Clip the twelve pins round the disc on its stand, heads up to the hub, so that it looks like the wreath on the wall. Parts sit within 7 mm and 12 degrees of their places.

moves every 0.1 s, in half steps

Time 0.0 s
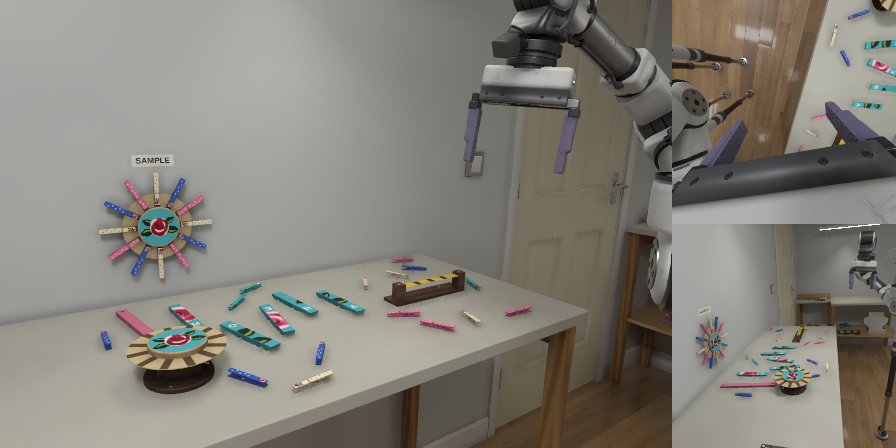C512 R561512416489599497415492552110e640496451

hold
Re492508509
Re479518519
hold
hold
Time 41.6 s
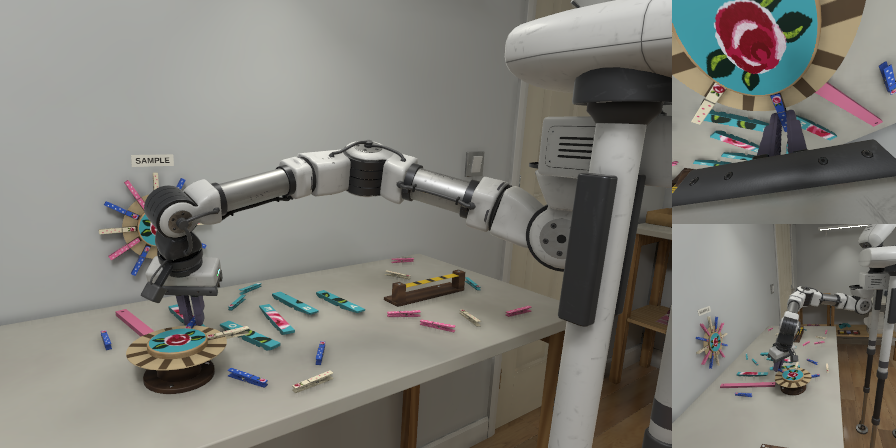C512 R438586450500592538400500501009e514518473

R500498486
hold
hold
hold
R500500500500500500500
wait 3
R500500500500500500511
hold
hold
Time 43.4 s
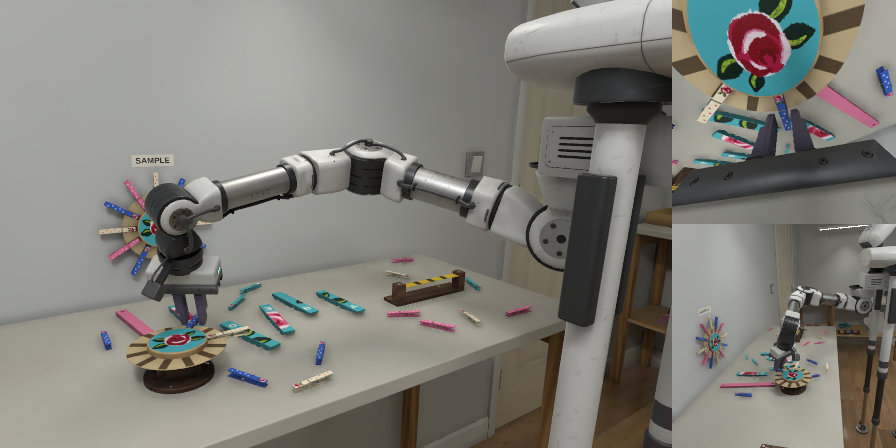C512 R438586448500593537400500499020e514518473

R534456468491464497500
R552474455490448495500
R564490444490436495500
R569498438492432498500
R571506437494430499500
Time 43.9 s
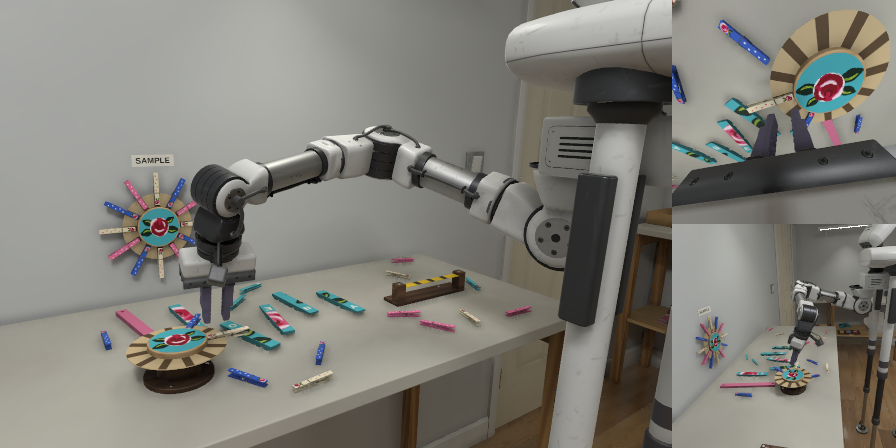C512 R451579437488595527410501456020e522511483

R571512440496430498500
R562526448497434499500
R550538456499440503500
R534548471502450503500
R520546482501460502500
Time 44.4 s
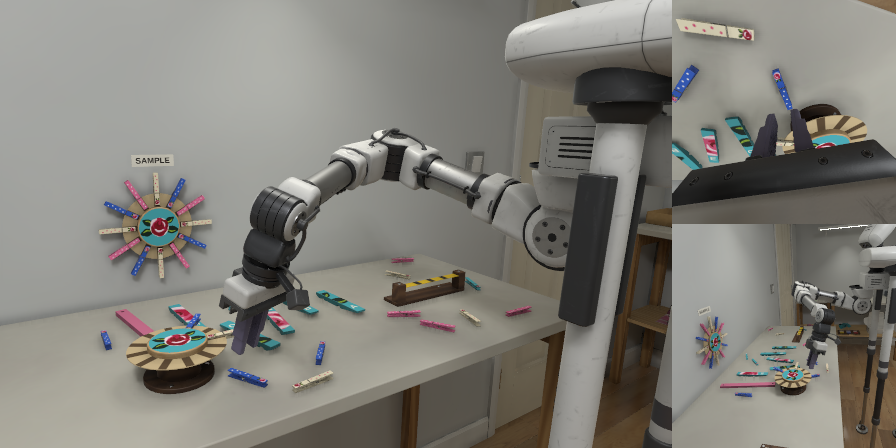C512 R465587425474595516449500414020e528513490

R506530494500476500500
hold
R500500500
hold
hold
R494516499501502502500
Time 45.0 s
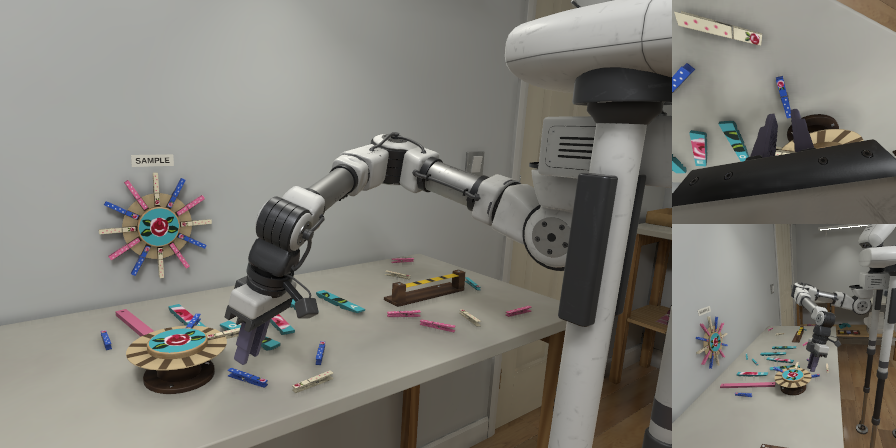C512 R465590424473595514455500411020e528515491

R489532498
R491540497
R494536499
R500528500
R500516500
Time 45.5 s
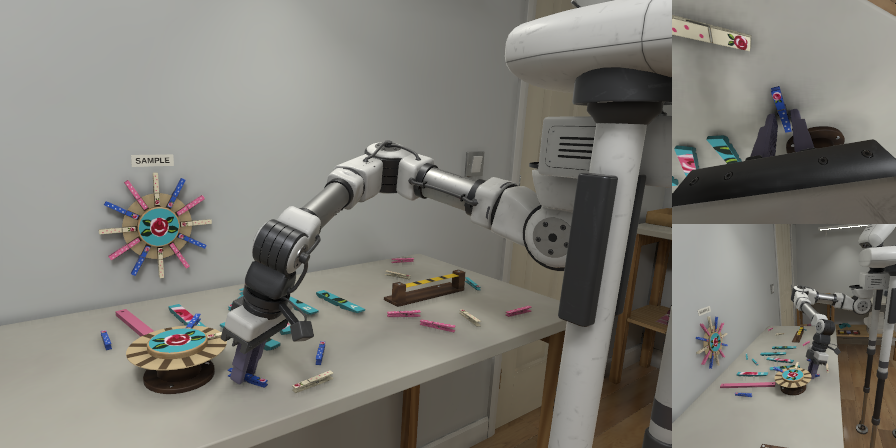C512 R464598424472595514454500411020e526519490

R500506500
hold
hold
R500502500500500500479
hold
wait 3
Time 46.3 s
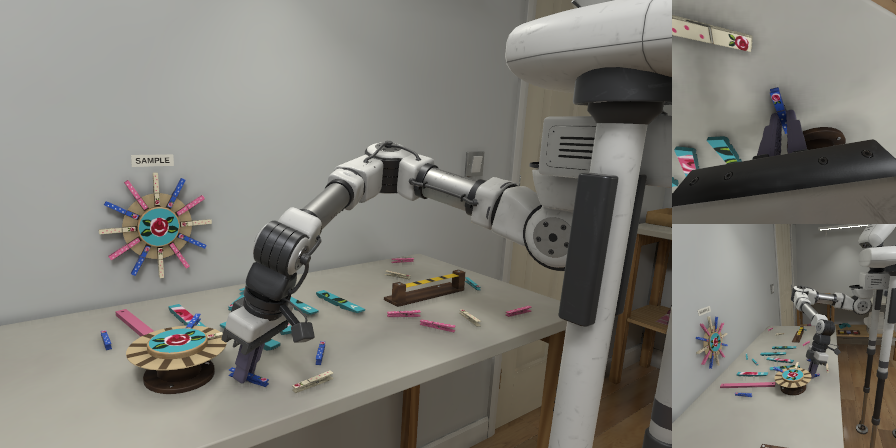C512 R464598424472595514455500411009e526519490

hold
hold
hold
R503476498
R508448497
R503420498500494500500
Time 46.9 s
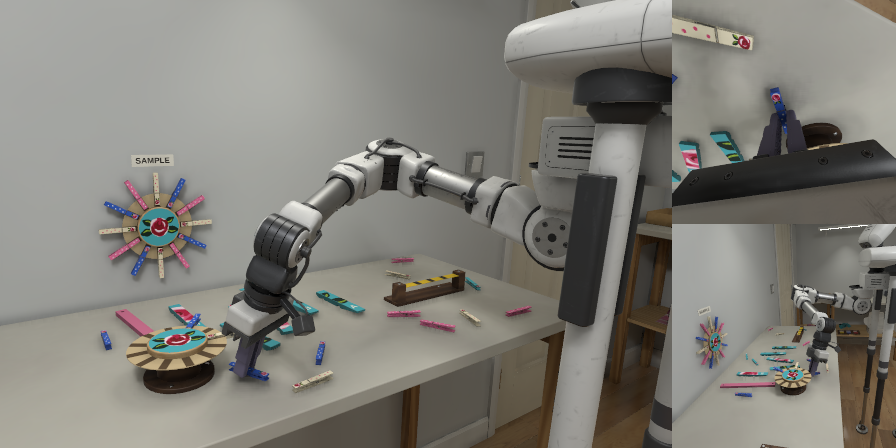C512 R465594423472595514454500411009e527516490

R494410499497488499500
R465414501497482499500
R436428504496480501500
R407458503496478501500
R392482503496478501500
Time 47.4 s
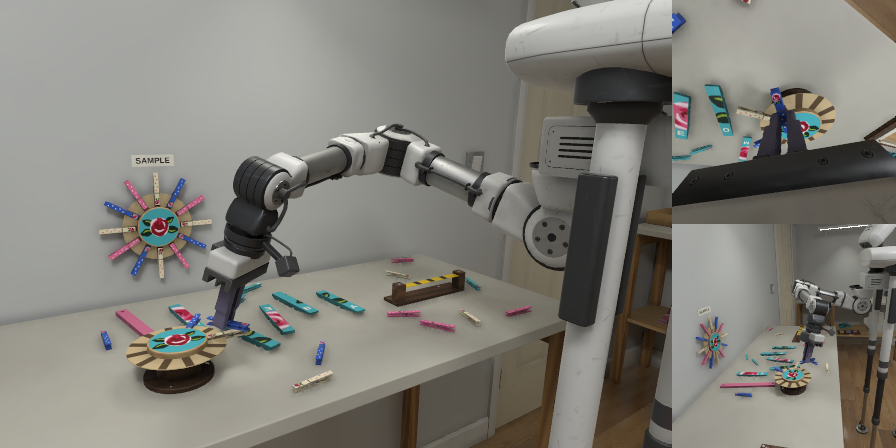C512 R456576424471595508466498406009e528511489

R386500505498478501500
R385502506501478502500
R386502505504478502500
R386500505506478501500
R386502505504478502500
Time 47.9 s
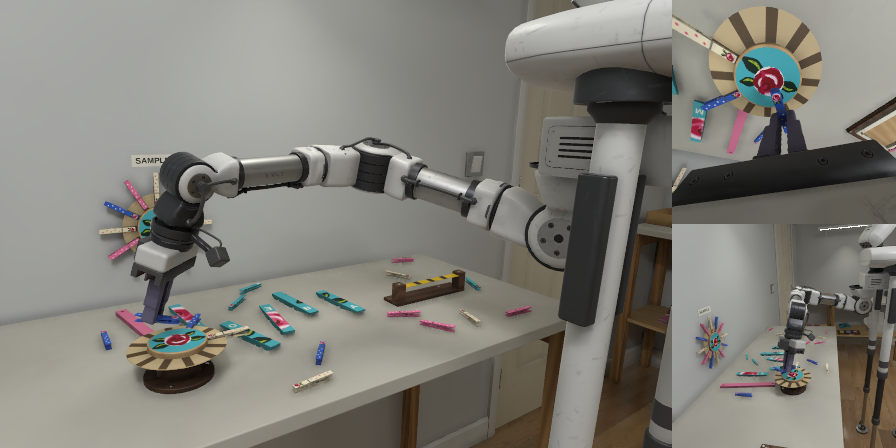C512 R426575425471596502487498401009e516518477

R389506505504478502500
R407524503502482503500
R427542502502484503500
R459556503
R484556501
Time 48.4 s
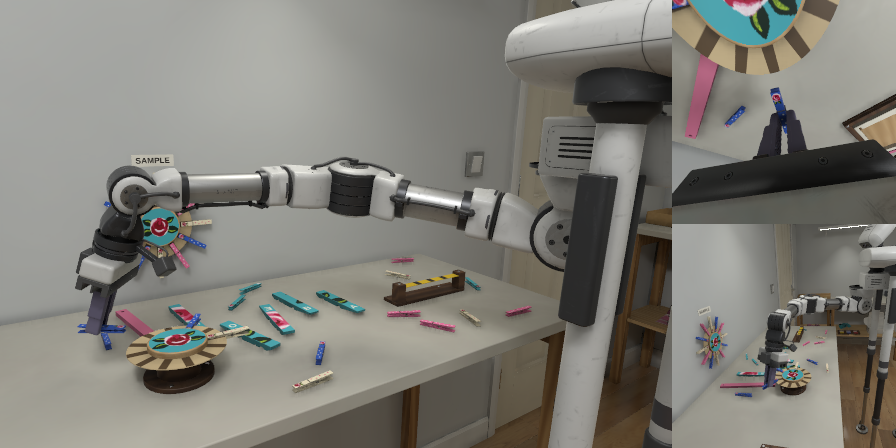C512 R405582426470595499502499400009e507527461

R498536501501500502500
hold
hold
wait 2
R501502497
R504502495
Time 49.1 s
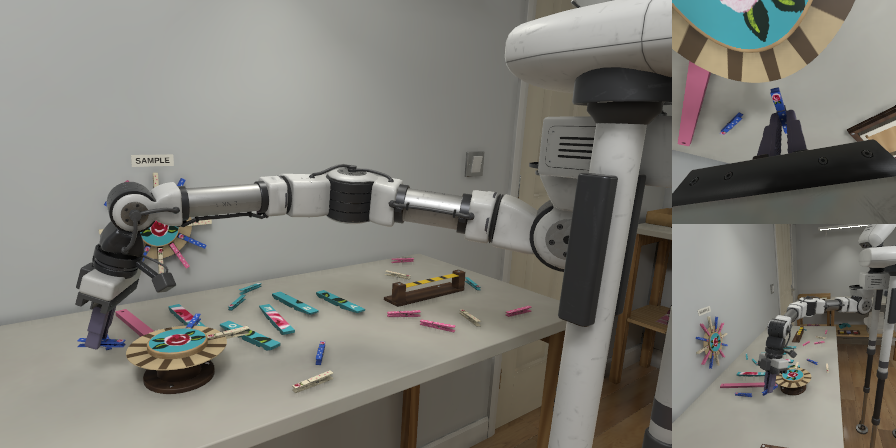C512 R405586426469595499502500400009e507530461

R506502494500498500500
R507502496
R508500497
R511500498
R512500500
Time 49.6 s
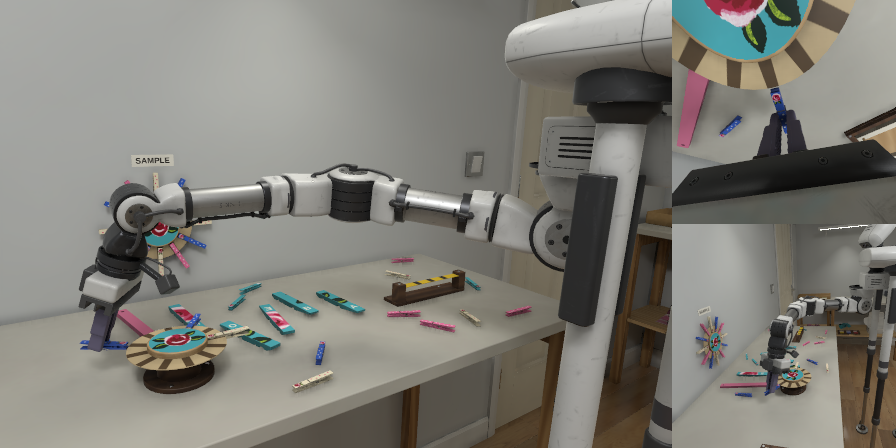C512 R407587425469595499502500400009e507529463

R510500501
R510500501
R510500501
R512500500
R513502501
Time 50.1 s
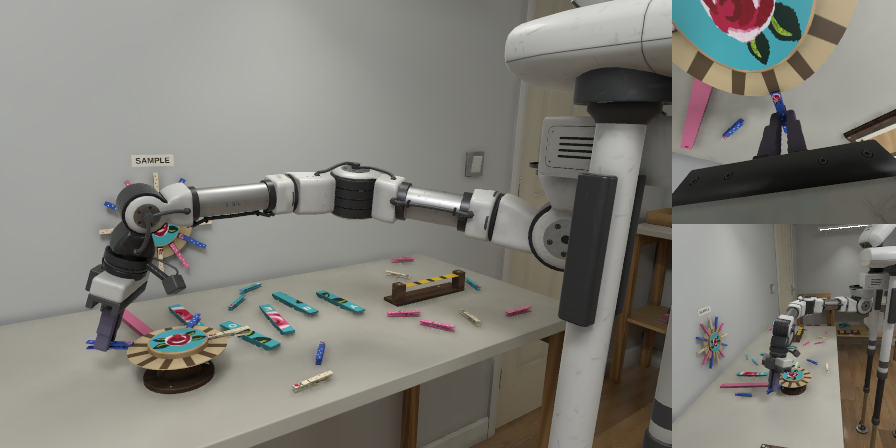C512 R409587425468595499502500400009e508528466

R517502501
R520502501
R523502499
R516500499
R516500499
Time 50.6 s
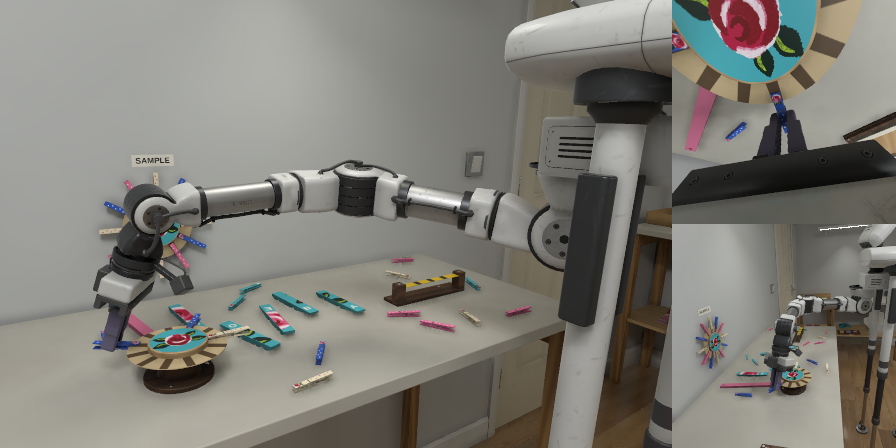C512 R412587425468595499502500400010e510528469

R517500501
R517500501
R514500500
R512500500
hold
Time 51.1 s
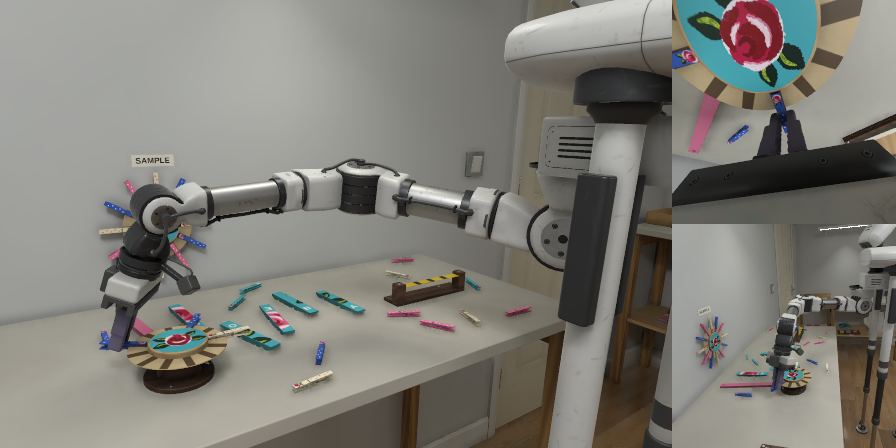C512 R414587425468595499502500400009e511527471

hold
hold
hold
R500500500500500500500
hold
hold
hold
R500500500500500500511
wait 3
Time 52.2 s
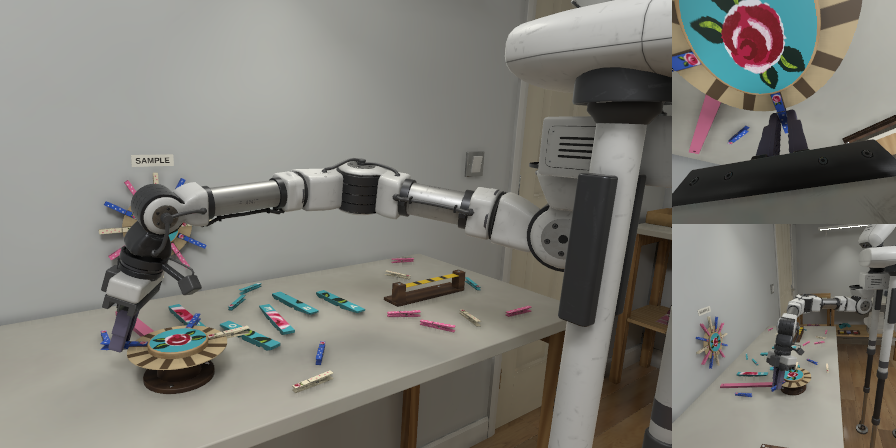C512 R415587425468595499502500400019e511527471

hold
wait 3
R507476507497508499497
R516456518493522500500
R533456540486542500500
R550476558481558500500
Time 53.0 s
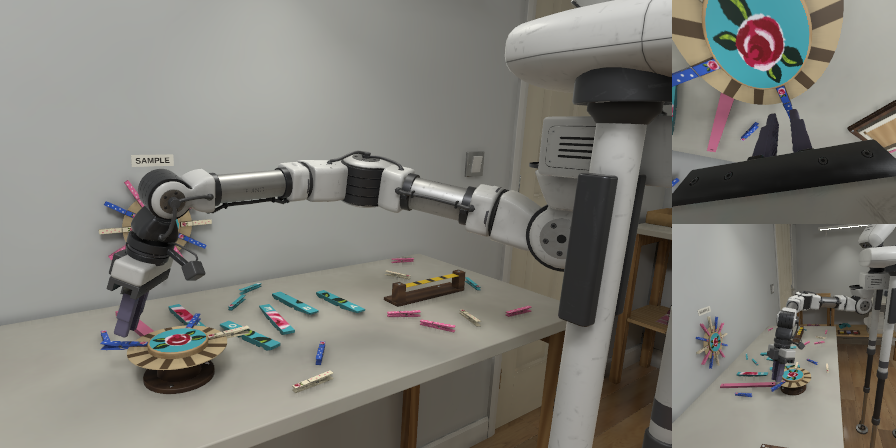C512 R417581427468595499493497400017e514524475

R561488575477568501500
R566492579475572502500
R567498581475576502500
R565500582476576504500
R565500582476576504500
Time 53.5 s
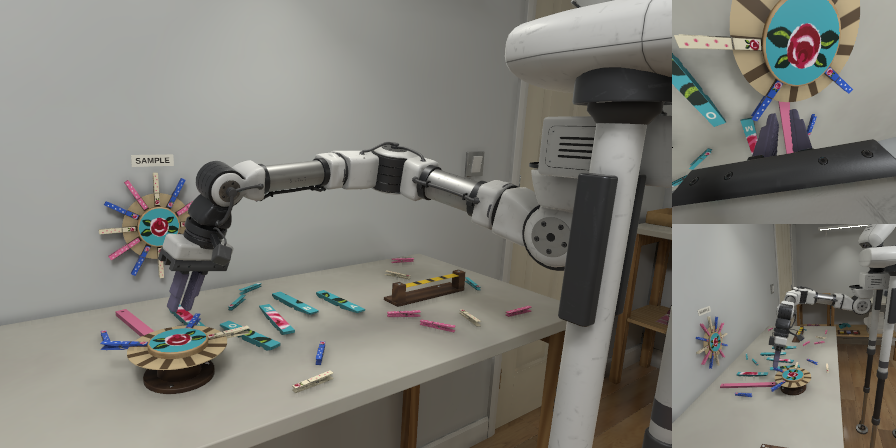C512 R434579448465594501433476429017e531520495

R565500582476576506500
R567502581476576506500
R567502581476576506500
R565500582476576506500
R566500583478578507500
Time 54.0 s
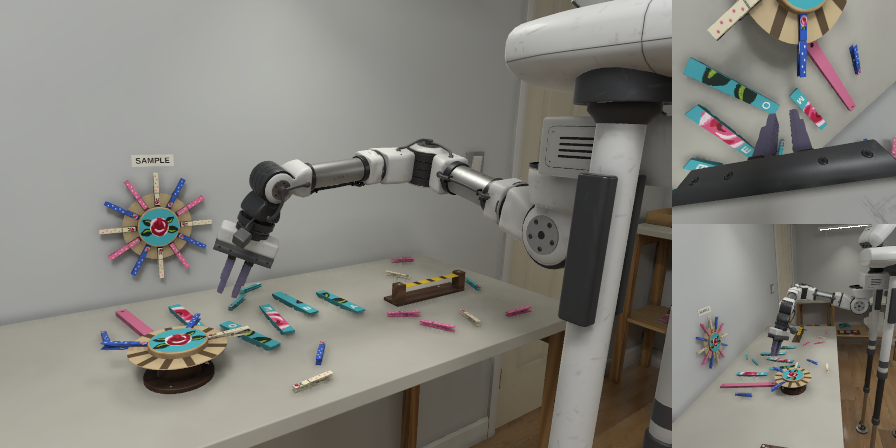C512 R451579468462592505408462490017e551518509

R566500583478578507500
R568500582479578509500
R568500582479576509500e582506528
R566500583480576510500
R566502583480576510500
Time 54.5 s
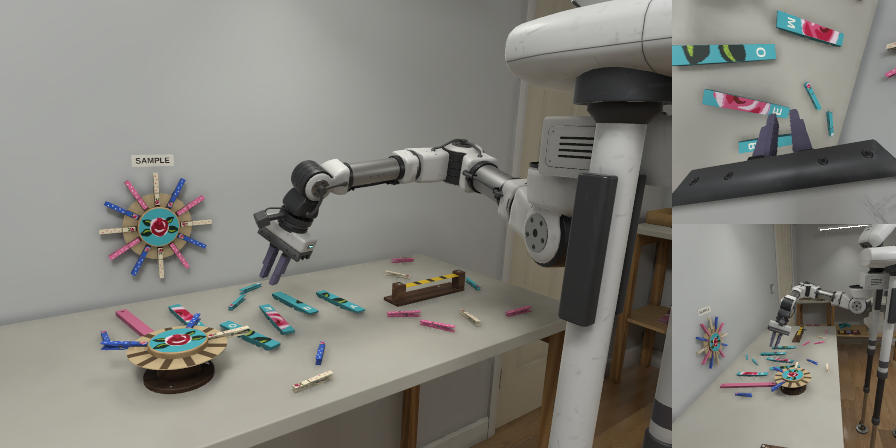C512 R466579487461591514423459549017e572518517

R566502583480578510500
R568500582482578512500
R563500578482572512500
R541500552488546508500
R516500521495520503500
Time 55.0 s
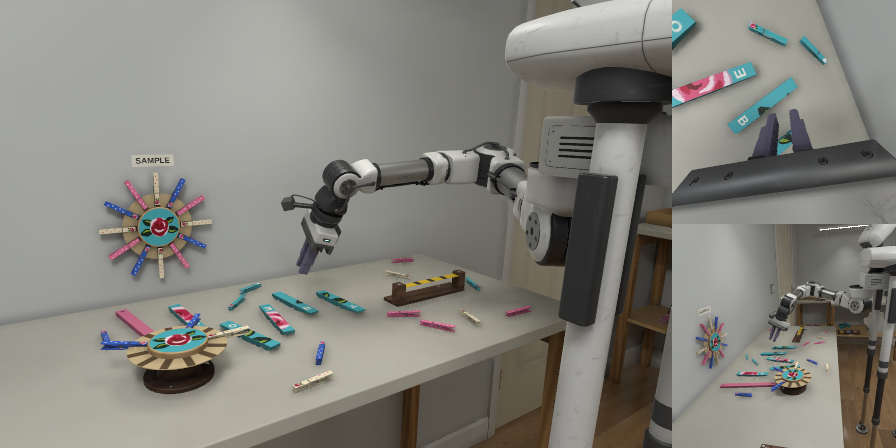C512 R483579508464590524476466591017e590520519

R500500500
hold
hold
R526500533492528505500
R551500564483558511500
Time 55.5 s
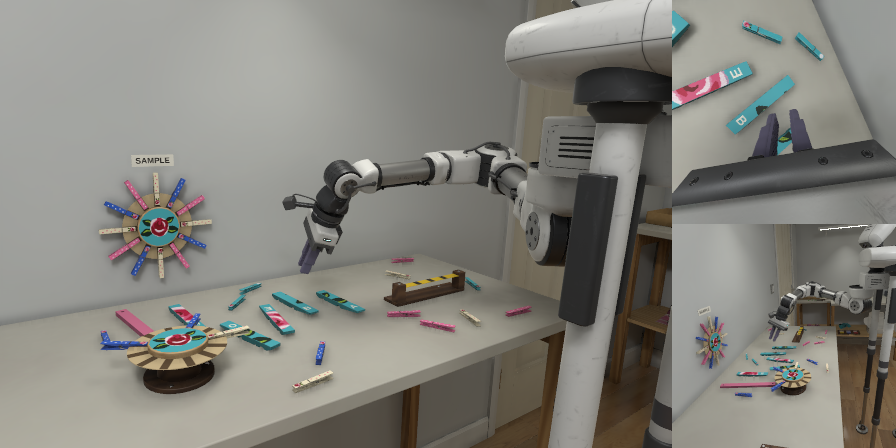C512 R484579510465590525483468593017e591520519

R569500584479576516500
R568500582478576517500
R566502583478574517500
R566500583475572516500
R565500582474572519500
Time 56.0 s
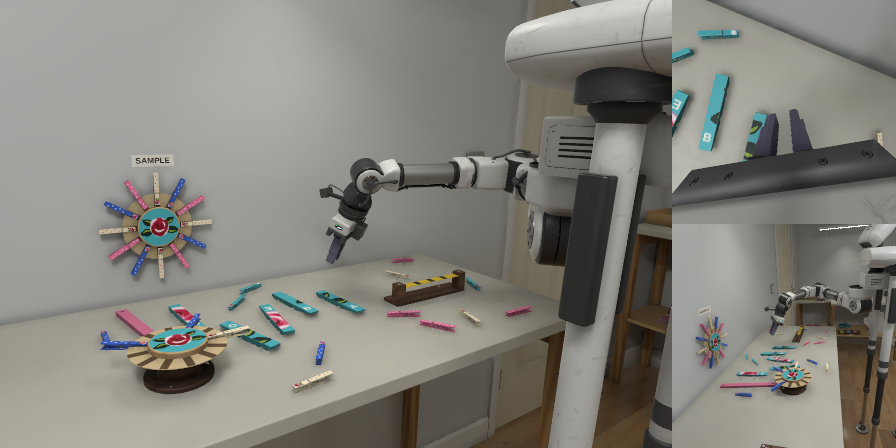C512 R499579528469591529541486590017e609524518

R565500582473572520500
R564500580471572519500
R566500579470572520500
R566500579468570521500
R564500580468570521500
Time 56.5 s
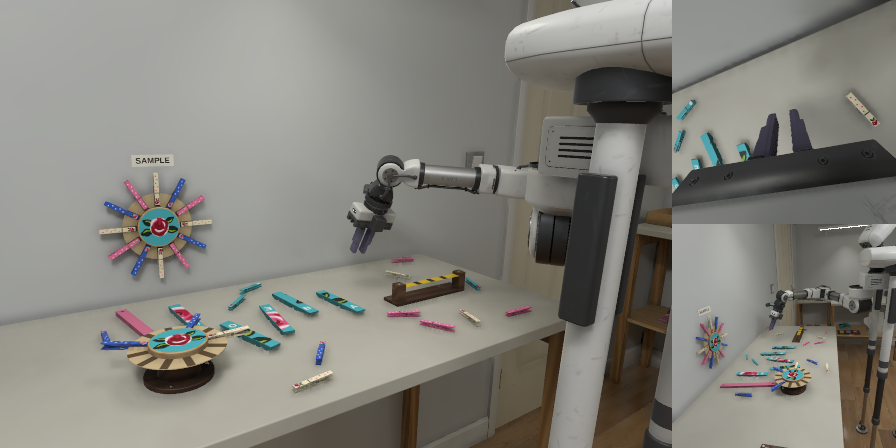C512 R518579550470592524589518542017e623531515

R563500578467568519500
R562500577465568520500
R563500578465568520500
R563500578464570518500
R563500578464568518500e508520497
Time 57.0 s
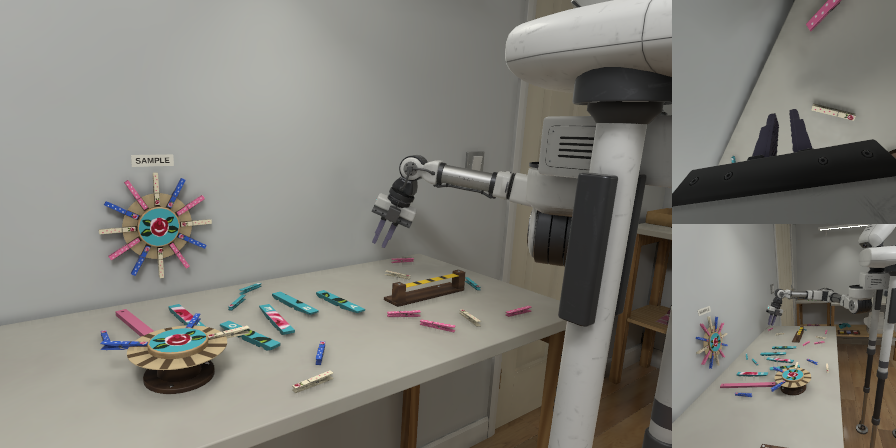C512 R533579570465593515590537477017e629537513

R563502578464568518500e503520501
R563508578465568516500e495516503
R562510577465568513500
R557518570467564512500
R550528563472560511500
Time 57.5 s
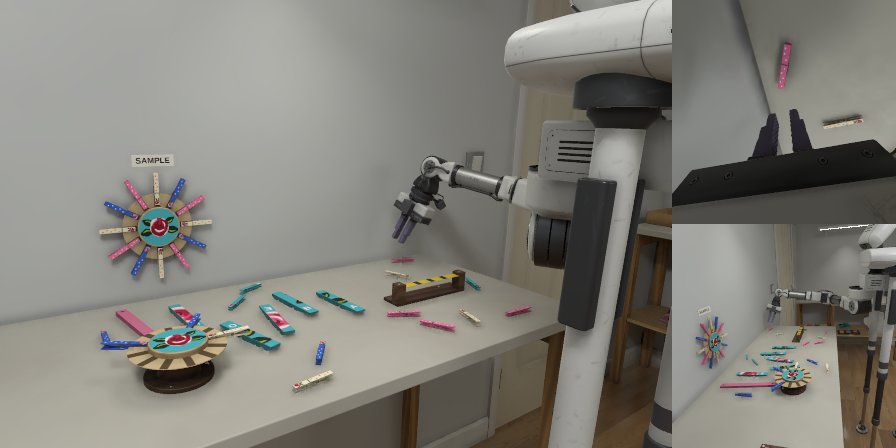C512 R549581589460591509554532422017e628540513

R536540544477550508500
R522544526482540505500
R508530512489524502500
R503512505
hold
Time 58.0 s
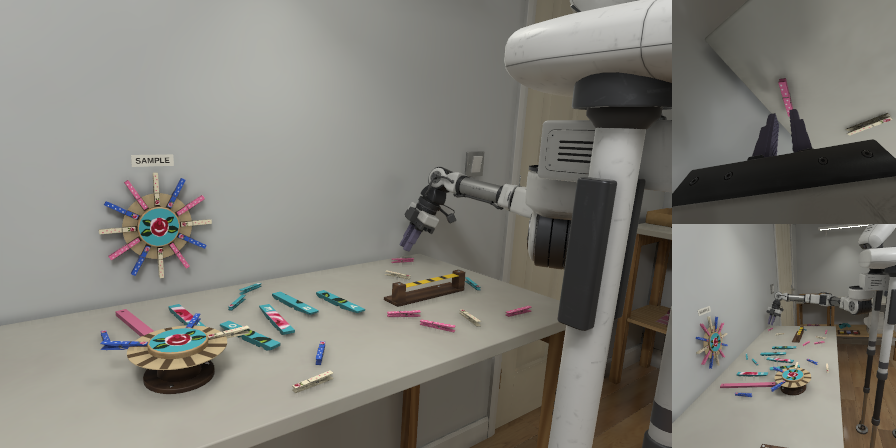C512 R554588595458590508528521406017e626544514

hold
R487514494
R477530491
R480542491
R492540498
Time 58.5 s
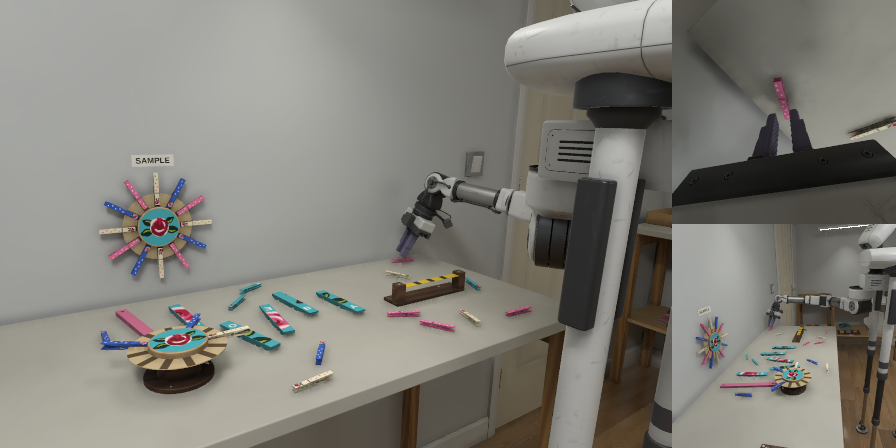C512 R551593594458590508528522407017e625546514

R500530500
R500518500
hold
hold
R500502500500500500483
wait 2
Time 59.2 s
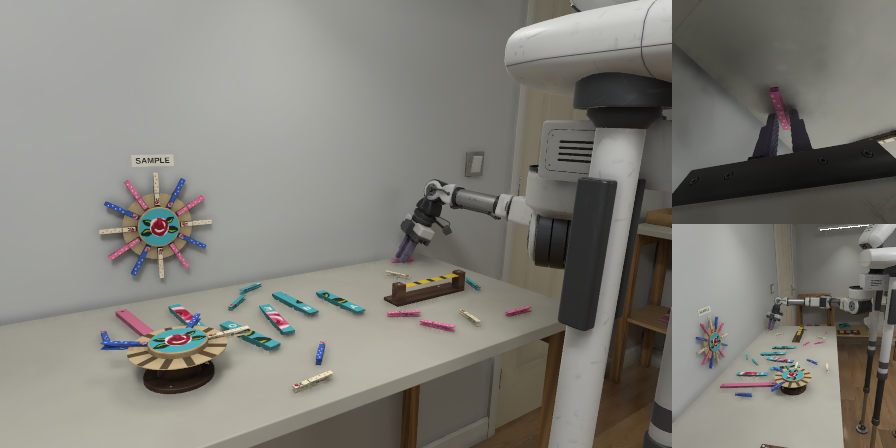C512 R551597594458590508528522407017e625548514

hold
hold
hold
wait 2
R500478500
R500452500
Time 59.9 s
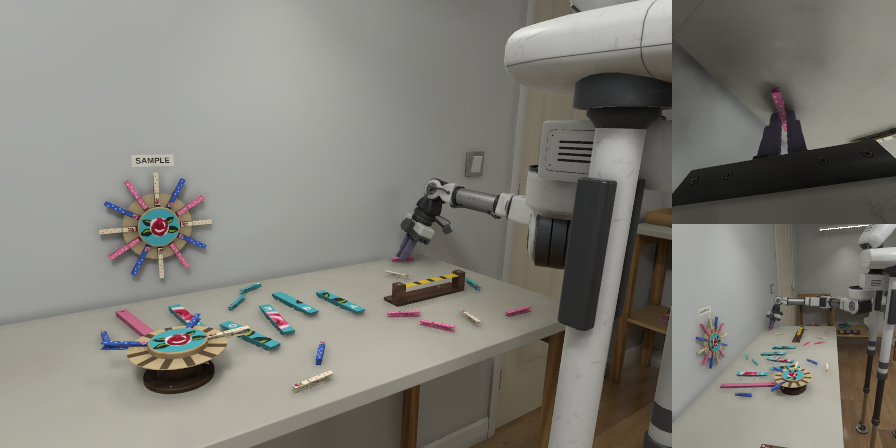C512 R551597594458590508528522406009e626548514

R499426498502498499500
R495420492503496498500
R485422474507496496500
R476430456507494493500
R469448441507494493500
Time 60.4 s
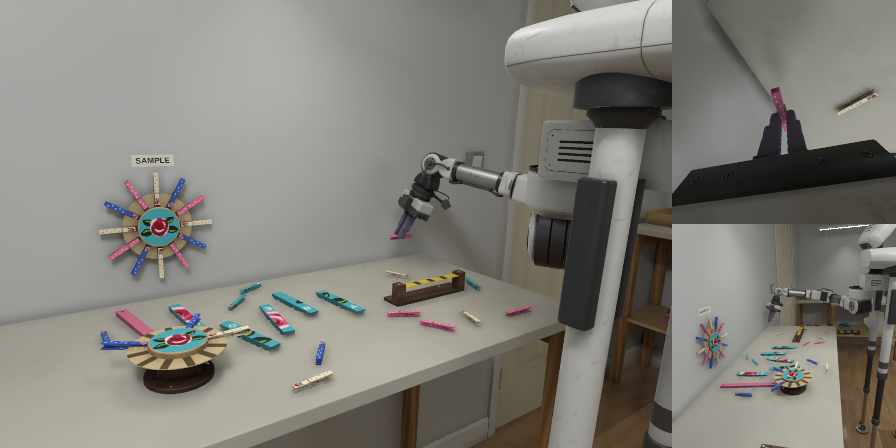C512 R548577588461592511532525409009e628537513

R467466438506494494500
R468484444504496495500
R475490454502496496500
R484496472
R494498487
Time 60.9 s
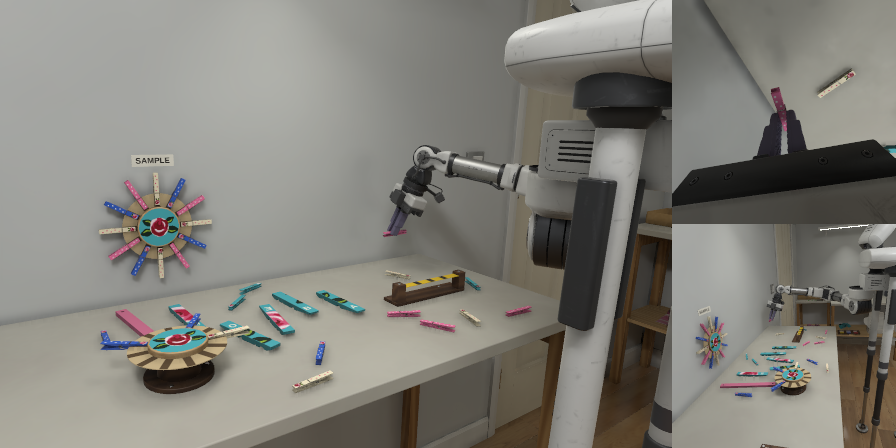C512 R542573577464592513536527410009e631533512

hold
hold
hold
B499502500
B496507500
B492515500
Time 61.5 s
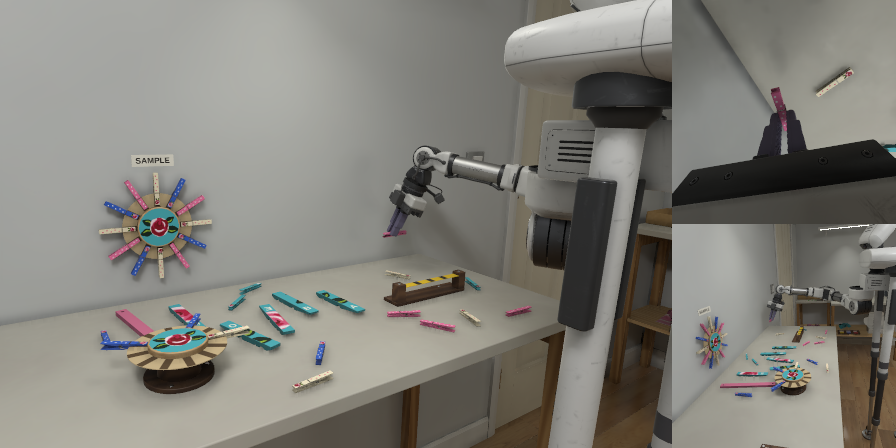C512 R541573576464592513536526410009e630533511

B487523500
B483531500
B480536500
B478540500
B476542500
